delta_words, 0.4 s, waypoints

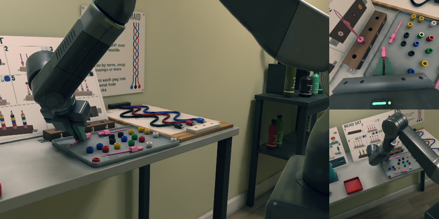R -216 250 820, 16 80 58, 96 0 -27, 4. Camera 272, 1 20 98, 100 -3 0

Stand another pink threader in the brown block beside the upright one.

R up 11 tipnear 1 tipleft 1 close 4
